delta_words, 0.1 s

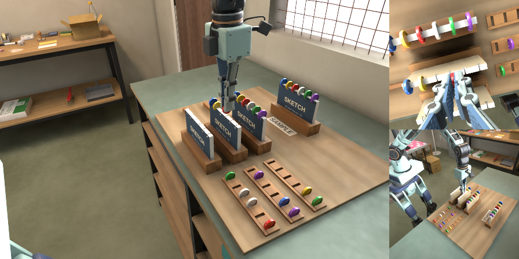R 60 299 548, 1 100 0, 41 0 -91, 4. Base. Camera 457, -4 56 83, 100 7 0

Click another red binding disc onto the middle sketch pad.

R left 10 down 3 away 22 tipaway 0 close 4 B500500500
